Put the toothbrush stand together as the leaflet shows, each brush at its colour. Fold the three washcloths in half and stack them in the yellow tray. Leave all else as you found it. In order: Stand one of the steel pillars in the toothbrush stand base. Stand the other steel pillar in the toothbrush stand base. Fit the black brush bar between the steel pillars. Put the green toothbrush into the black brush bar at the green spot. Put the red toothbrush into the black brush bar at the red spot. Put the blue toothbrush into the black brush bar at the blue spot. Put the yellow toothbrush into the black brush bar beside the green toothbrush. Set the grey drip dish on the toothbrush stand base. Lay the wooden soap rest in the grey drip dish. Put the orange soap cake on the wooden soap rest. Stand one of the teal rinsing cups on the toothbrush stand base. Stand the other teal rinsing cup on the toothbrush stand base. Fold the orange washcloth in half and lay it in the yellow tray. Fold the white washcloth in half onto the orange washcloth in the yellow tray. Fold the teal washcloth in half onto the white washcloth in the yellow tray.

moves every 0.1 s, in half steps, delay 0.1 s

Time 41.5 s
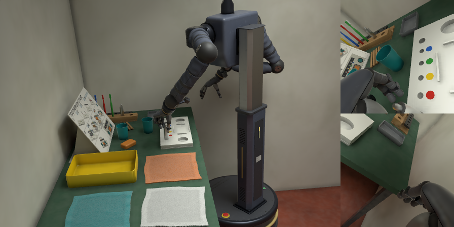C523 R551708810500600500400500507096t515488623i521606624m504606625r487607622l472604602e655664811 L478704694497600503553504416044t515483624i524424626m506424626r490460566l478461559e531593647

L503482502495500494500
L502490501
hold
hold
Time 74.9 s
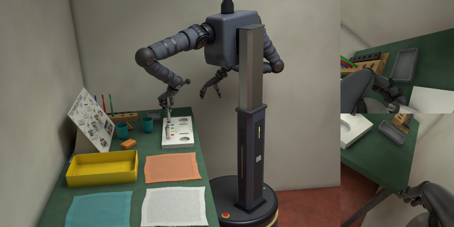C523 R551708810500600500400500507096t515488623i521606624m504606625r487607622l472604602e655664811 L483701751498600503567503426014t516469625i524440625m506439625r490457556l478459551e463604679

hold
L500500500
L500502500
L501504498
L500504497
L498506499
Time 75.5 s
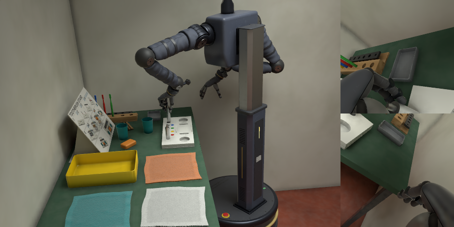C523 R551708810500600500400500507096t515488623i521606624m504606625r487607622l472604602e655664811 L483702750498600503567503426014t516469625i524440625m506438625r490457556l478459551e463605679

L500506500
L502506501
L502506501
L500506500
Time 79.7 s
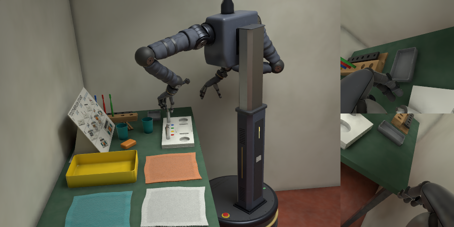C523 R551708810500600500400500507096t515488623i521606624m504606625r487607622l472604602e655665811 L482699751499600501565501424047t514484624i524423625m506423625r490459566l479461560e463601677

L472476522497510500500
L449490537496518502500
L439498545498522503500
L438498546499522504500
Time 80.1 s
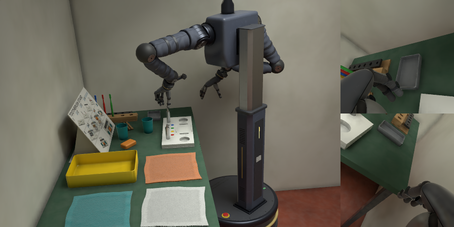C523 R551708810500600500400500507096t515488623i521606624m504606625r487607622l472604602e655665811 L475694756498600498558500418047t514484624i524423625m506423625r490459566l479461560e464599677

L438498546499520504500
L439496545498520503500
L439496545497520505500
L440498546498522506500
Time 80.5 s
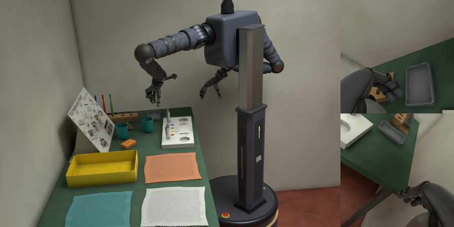C523 R551708810500600500400500507096t515488623i521606624m504606625r487607622l472604602e655665811 L463694765496600498546500411047t514484624i524423625m506423625r490459566l479461560e462600679

L440498546499522504500
L438498546499520504500
L433508546498520506500
L430520546498518506500e472512549
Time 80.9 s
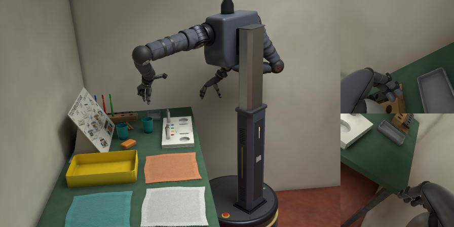C523 R551708810500600500400500507096t515488623i521606624m504606625r487607622l472604602e655664811 L447694776491600497530500404047t514484624i524423625m506423625r490459566l479461560e457604687

L429526545498518506500
L426526545500518507500
L430526543499518504500
L430524543499516504500
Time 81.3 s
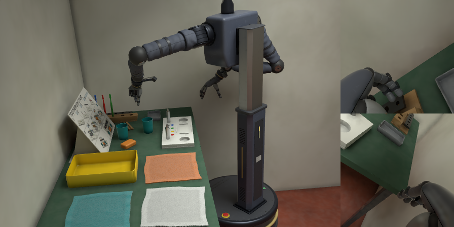C523 R551708810500600500400500507096t515488623i521606624m504606625r487607622l472604602e655664811 L433699785487599498518500402047t514484624i524423625m506423625r490459566l479461560e452606697

L430522543500516507500
L434524541500516507500e489524556
L444522531499510504500e499544539
L460522515e505538521
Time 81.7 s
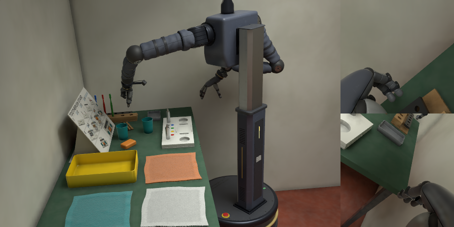C523 R551708810500600500400500507096t515488623i521606624m504606625r487607622l472604602e655664811 L416705796483599499505500400047t514484624i524423625m506423625r490459566l479461560e448611713

L465518507
L468518507
L467518508
L466518510
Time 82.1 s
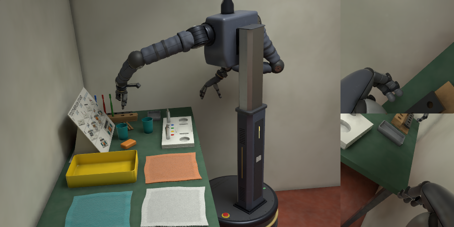C523 R551708810500600500400500507096t515488623i521606624m504606625r487607622l472604602e655664811 L410708797483599499504500400047t514484624i524423625m506423625r490459566l479461560e449616716

L478514507
hold
hold
hold
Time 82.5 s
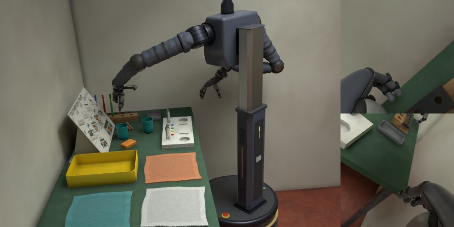C523 R551708810500600500400500507096t515488623i521606624m504606625r487607622l472604602e655664811 L405711799483599499504500400047t514484624i524423625m506423625r490459566l479461560e449621720

L496508499
L493518500
L494524501
L494522501502502501500
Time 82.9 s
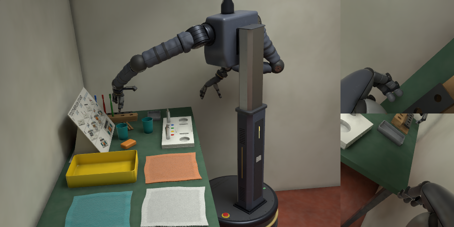C523 R551708810500600500400500507096t515488623i521606624m504606625r487607622l472604602e655664811 L404713798483598499504500400047t514484624i524423625m506423625r490459566l479461560e450623722

L498516499
L500510500
L500506503
L500506503
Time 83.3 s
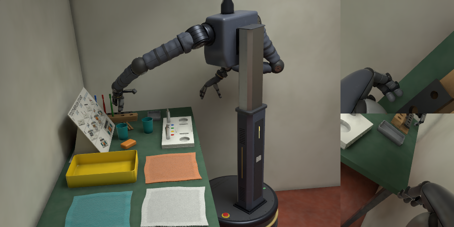C523 R551708810500600500400500507096t515488623i521606624m504606625r487607622l472604602e655664811 L403717799482598500503501400047t514484624i524423625m506423625r490459566l479461560e451626723

L499506504500496500500
L499508504500494500500
L498508506500494500500t501499501
L498510506500494500500
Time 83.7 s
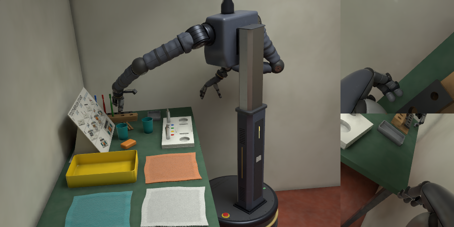C523 R551708810500600500400500507096t515488623i521606624m504606625r487607622l472604602e655664811 L403717799482598499506501400048t514486624i524423625m506423625r490459566l479461560e451626724

L498512506500494500500t502497501
L498514506500494500500
L498516506500496500500t502494500
L500516507501496498500t503493500
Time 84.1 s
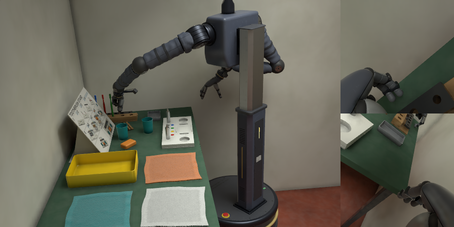C523 R551708810500600500400500507096t515488623i521606624m504606625r487607622l472604602e655664811 L403718800482598498511500401051t514488625i524423625m506423625r490459566l479461560e451626725

L500518507501496498500t503492500
L500518507503496500500t504492500
Lt504492500
Lt504492500
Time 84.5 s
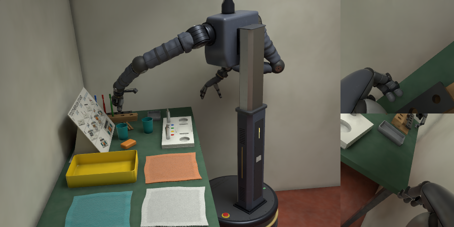C523 R551708810500600500400500507096t515488623i521606624m504606625r487607622l472604602e655664811 L402718801482598497514500401049t513487624i524423625m506423625r490459566l479461560e451625727

Lt504492500
Lt499501500
Lt498504500
L503496500500500500500
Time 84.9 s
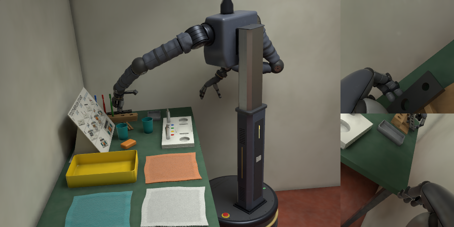C523 R551708810500600500400500507096t515488623i521606624m504606625r487607622l472604602e655665811 L402720802483598498514500401042t517479624i524423625m506423625r490459566l479461560e451627727

Lt499503500
L499498502501500496500
L498498499500498493500
L498496499500498493500
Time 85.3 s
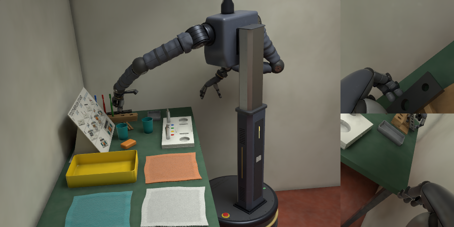C523 R551708810500600500400500507096t515488623i521606624m504606625r487607622l472604602e655664811 L402720802485599498514500401046t515484624i524423625m506423625r490459566l479461560e451627727

L500496500501498496500
hold
hold
hold
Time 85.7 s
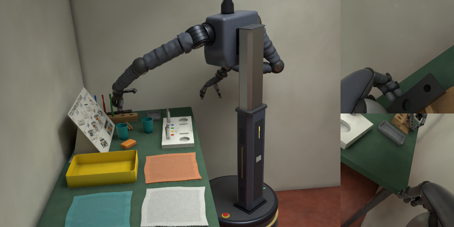C523 R551708810500600500400500507096t515488623i521606624m504606625r487607622l472604602e655664811 L402719802487599498516500401046t515484624i524423625m506423625r490459566l479461560e452627727

Lt500495500i500505500m501505500
hold
Lt500495500i500505500m500505500
Lt500496500i500505500m500505500
Lt500496500i500505500m500505500
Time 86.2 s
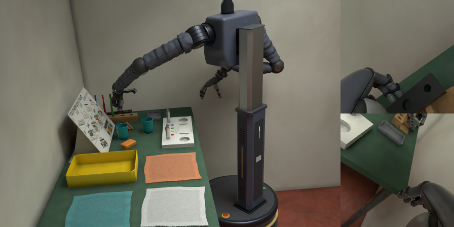C523 R551708810500600500400500507096t515488623i521606624m504606625r487607622l472604602e655664811 L402719802487599498516500401037t515479624i524428625m507428625r490459566l479461560e452627727

Lt500501500i500505500m500505500
Lt500495499i499501500m500502499
Lt501486497i499504499m500504498r500500498l500499498
Lt502478495i499506498m499507497r500500497l501500497
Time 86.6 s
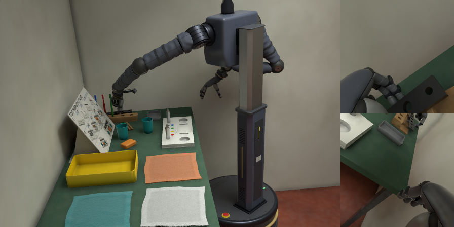C523 R551708810500600500400500507096t515488623i521606624m504606625r487607622l472604602e655664811 L402719802487599498516500401033t515480625i524431626m507431626r490459566l479461560e451627727

Li499508498m499508497l501500497
Lt501480495i499511498m499511497r500500497l501500497
Lr500500497
Ll500500498
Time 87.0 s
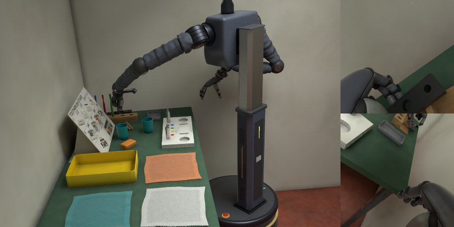C523 R551708810500600500400500507096t515488623i521606624m504606625r487607622l472604602e655664811 L402719802487599498516500401031t515476624i524430625m506431625r490459562l479461556e452627727

Li499510497r499500497l500500498
hold
Lt501485496i499507498m500507497r500499497l500499498
Lt500489498i499505499m500506498l500499498
Lt500492498i500504499m500504498r500499498
L500502500t500493499i500503499m500503499r499499499l500499499
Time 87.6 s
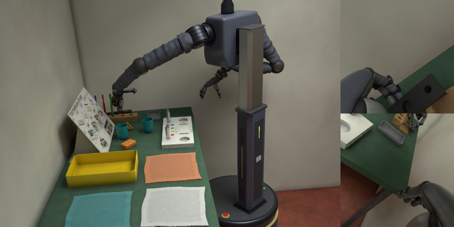C523 R551708810500600500400500507096t515488623i521606624m504606625r487607622l472604602e655664811 L402719802487599498516500401031t515477624i523431625m506431625r490459557l479460552e451627727

Lt500495499r499499500l500499500
L500504500i500502500m500502500r500500502l500500502
Lt500496500r500500503l501501503
Lt500496500i500501500m500501500r500501503l501501503
Lt500497500r500501503
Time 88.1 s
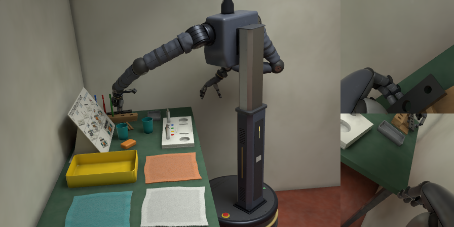C523 R551708810500600500400500507096t515488623i521606624m504606625r487607622l472604602e655664811 L402719802487599498516500401033t515478625i524431625m506431625r490458559l479460554e452628728

Ll500500502
Lr500500502
Lt500491498i499503499m500504499l500501502
Lt501484496i499507498m500507497r500499500l501500500
Lt502476493i499511497m500511496r500499497l501499498
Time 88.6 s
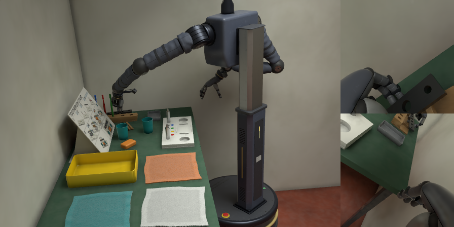C523 R551708810500600500400500507096t515488623i521606624m504606625r487607622l472604602e655664811 L402720802487599498516500401032t515478624i524431625m506431625r490459562l478460557e452628728

Lt502476493l501499498
Ll500500498
Li498511498r500499497l500500498
hold
L502498501m499511496r500499497l500499498
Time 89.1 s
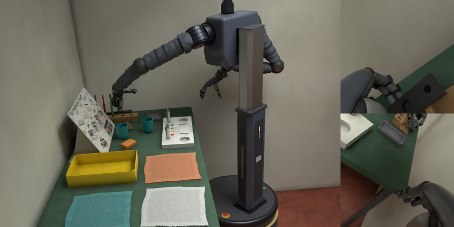C523 R551708810500600500400500507096t515488623i521606624m504606625r487607622l472604602e655664811 L402720802487599498516500401030t515476624i524431625m507431625r490458559l479460554e452628728

L500496500
L500492500
L500488500
L500488500
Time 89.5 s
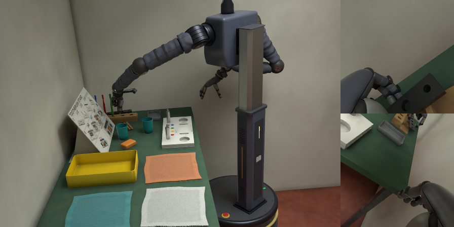C523 R551708810500600500400500507096t515488623i521606624m504606625r487607622l472604602e655664811 L402719802487599498516500401030t515476624i523431626m506431625r490457556l478459552e451627727

L504486501
L504484501
L504484501e493480495
L506484499e492480494
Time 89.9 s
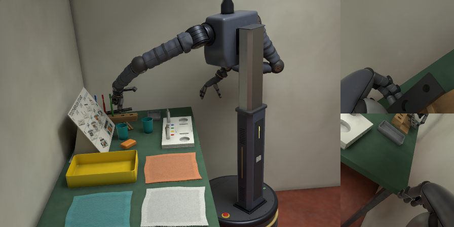C523 R551708810500600500400500507096t515488623i521606624m504606625r487607622l472604602e655664811 L403716802487599498516500401030t515476624i523431626m506431625r490457556l478459552e450624726

L504482501e493484493
L503488500e496490495
Le498494499
hold
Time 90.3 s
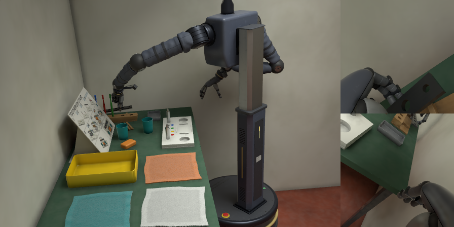C523 R551708810500600500400500507096t515488623i521606624m504606625r487607622l472604602e655664811 L404713802487599498516500401030t515476624i523431626m506431625r490457556l478459552e449621724

hold
hold
L522488501500502500500
L542476500500504503500
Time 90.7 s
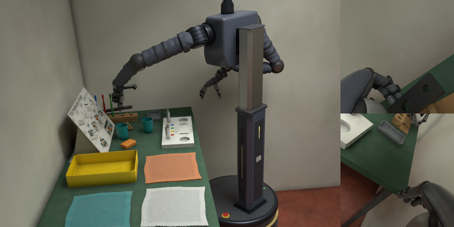C523 R551708810500600500400500507096t515488623i521606624m504606625r487607622l472604602e655664811 L404713802487599498516500401030t515476624i523431626m506431625r490457556l478459552e449621725

L547472499502504504500
L548474498502504504500
L550474499502504504500
L552474500500504503500e496462482
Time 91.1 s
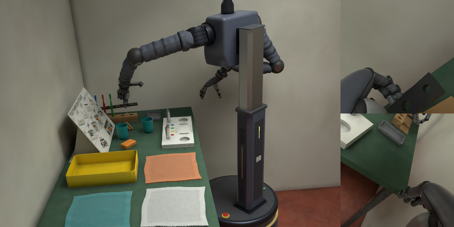C523 R551708810500600500400500507096t515488623i521606624m504606625r487607622l472604602e655664811 L414707802484599500512502401030t515476624i523431626m506431625r490457556l478459552e447612720

L561472494500506500500e500476473
L571470489500510500500
L578468487500512500500
L578468487500512500500
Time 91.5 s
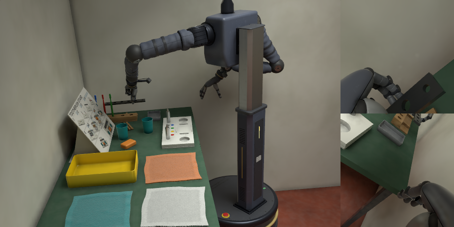C523 R551708810500600500400500507096t515488623i521606624m504606625r487607622l472604602e655664811 L430700800483599501505502400030t515476624i523431626m506431625r490457556l478459552e448607711

L577470488500512500500
L573472483500514500500
L556480466500520500500
L535490447500528500500
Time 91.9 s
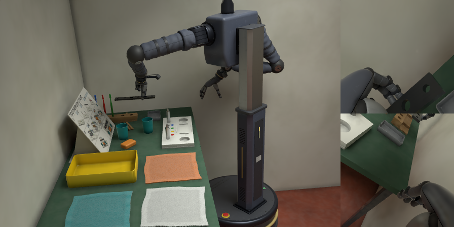C523 R551708810500600500400500507096t515488623i521606624m504606625r487607622l472604602e655664811 L444695797483599503496502400030t515476624i523431626m506431625r490457556l478459552e449606704

L525494437501532498500
L525494434500532497500
L525494434498530499500
L525494437500530500500
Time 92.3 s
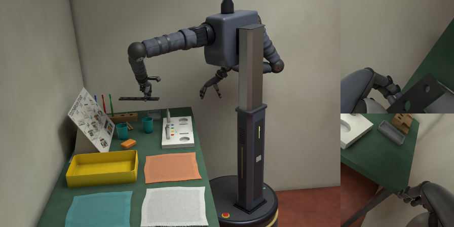C523 R551708810500600500400500507096t515488623i521606624m504606625r487607622l472604602e655664811 L451693781485599507471502404030t515476624i523431626m506431625r490457556l478459552e454599692

L527494438500532500500
L525494437500532500500
L525494437500532500500
L525494437500532500500
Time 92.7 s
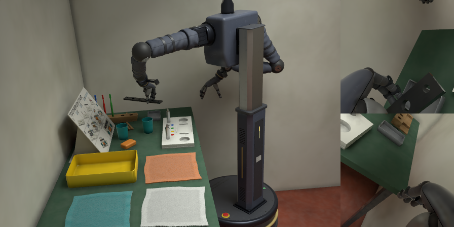C523 R551708810500600500400500507096t515488623i521606624m504606625r487607622l472604602e655664811 L457692768487599510450503414030t515476624i523431626m506431625r490457556l478459552e461598681

L525494437500532500500t501478494i499512497l500500499
L525494437500532500500
L525494437500532500500
L525494437500532500500
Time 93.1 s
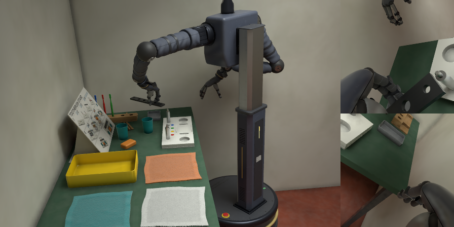C523 R551708810500600500400500507096t515488623i521606624m504606625r487607622l472604602e655664811 L463690754490599514431503428030t514476624i523431625m506431625r490457556l478459551e467596672

L525498437500532500500
L525500437499532502500
L524502439497532500500
L524502439498534499500
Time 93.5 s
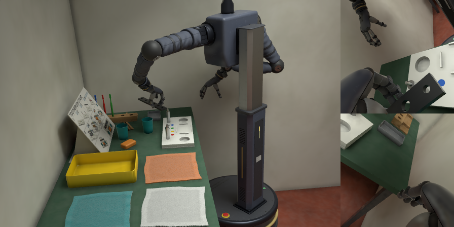C523 R551708810500600500400500507096t515488623i521606624m504606625r487607622l472604602e655664811 L468690740493599515415502447030t514476624i523431625m506431625r490457556l478459551e473594667

L524502439500534500500e522500479
L524500439500534500500
L526500440500532500500
L527502438498532499500
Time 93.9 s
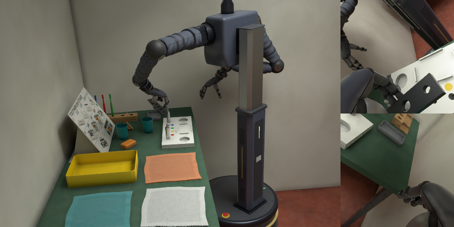C523 R551708810500600500400500507096t515488623i521606624m504606625r487607622l472604602e655664811 L473690729496599517406502467030t514476624i523431625m506431625r490457556l478459551e477593663

L524502439498534499500
L523502443500532500500
L519506457500524500500
L515512472498518499500
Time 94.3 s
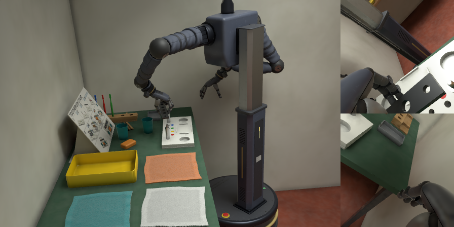C523 R551708810500600500400500507096t515488623i521606624m504606625r487607622l472604602e655664811 L479691715501598517400502492030t514476624i523431625m506431625r490457556l478459551e482590660

L513516478498516499500
L511516481499514502500t503478494m500511497
hold
L502502497500502500500
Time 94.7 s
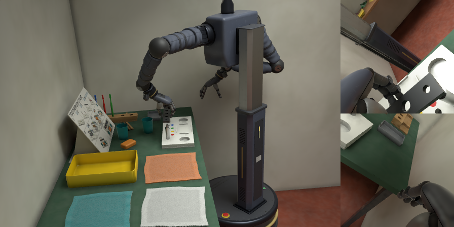C523 R551708810500600500400500507096t515488623i521606624m504606625r487607622l472604602e655664811 L481694711502599516400502501030t515476624i523431625m506431626r490457556l478459551e481590661

hold
hold
L501502498503500500500
L502506497506498499500
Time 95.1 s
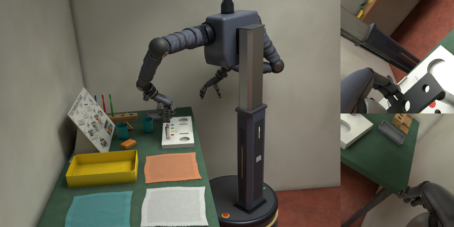C523 R551708810500600500400500507096t515488623i521606624m504606625r487607622l472604602e655664811 L481694711503599517400502502030t515477624i523431625m506431626r490457556l478459551e481590661

L502508497506498499500
L502508497507500500500
L503508500506500499500
L500506500
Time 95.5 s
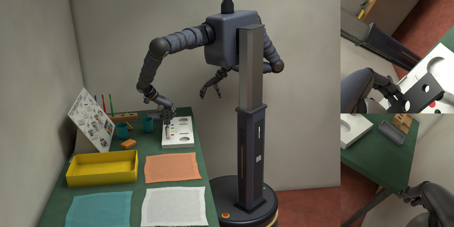C523 R551708810500600500400500507096t515488623i521606624m504606625r487607622l472604602e655664811 L482696710503598521400503501030t515477624i523431625m506431626r490457556l478459551e482590661

L500508500
L500508500
L500508500
L500506500
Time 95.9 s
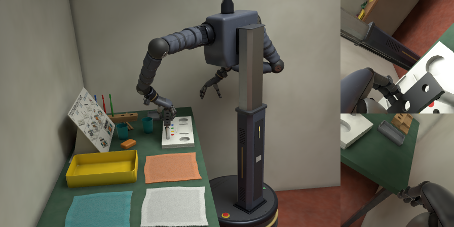C523 R551708810500600500400500507096t515488623i521606624m504606625r487607622l472604602e655664811 L482698711503598521400503501030t515477624i523431625m506431626r490457556l478459551e480591661

L502508501
L502508501
L500508500
L501506498
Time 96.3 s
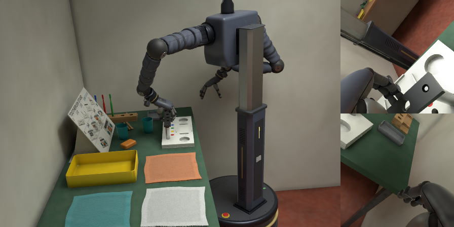C523 R551708810500600500400500507096t515488623i521606624m504606625r487607622l472604602e655664811 L482700711503598521400503501030t515477624i523431625m506431626r490457556l478459551e479592662

L501504498
hold
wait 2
L500502500
L500504500
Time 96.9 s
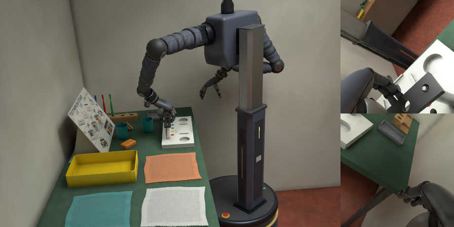C523 R551708810500600500400500507096t515488623i521606624m504606625r487607622l472604602e655664811 L482701710503598521400503501030t515477624i523431625m506431626r490457556l478459551e478592663

L500506500
L500506503
L500506503
L500506500i499512497m499512495
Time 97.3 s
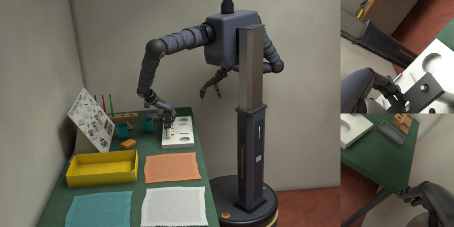C523 R551708810500600500400500507096t515488623i521606624m504606625r487607622l472604602e655664811 L482702711503598521400503501030t515476624i523431625m506431626r490457556l478459551e477592664

L500508500
L500510500
L498508499
L498506499
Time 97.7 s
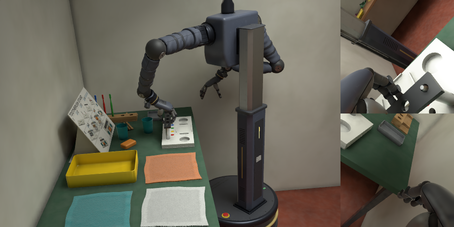C523 R551708810500600500400500507096t515488623i521606624m504606625r487607622l472604602e655664811 L482702711503598521400503501030t515477624i524432625m506431625r490457556l478459551e477592664

L500504500498500499500
L500502500
hold
hold
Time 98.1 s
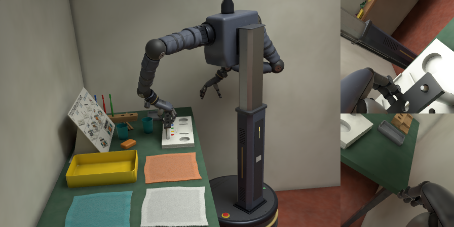C523 R551708810500600500400500507096t515488623i521606624m504606625r487607622l472604602e655664811 L482702711503598521400503501030t515477624i524432625m506432625r490457556l478459551e477592664

Lt501488498i500506499m500505499
Lt501500500i500501500m500501500
Lt500501500i500498500m500499500
Lt500502500i500497500m500497500
Lt500503500i500496500m500496500
Lt500507500i500492500m500491500r500501502l500501501
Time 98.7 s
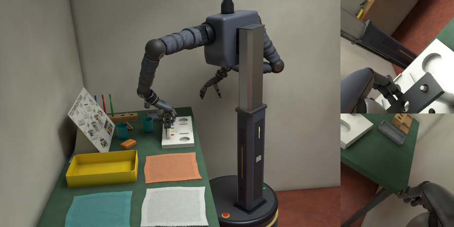C523 R551708810500600500400500507096t515488623i521606624m504606625r487607622l472604602e655664811 L482702711504598521400503501035t515479624i524429625m506430626r490457556l478459551e477592664

Lt500510500i500489500m500489500r500502504l501502505
Lr500501503l501502505
Lt500504500r500501506l501502504
Ll500500504
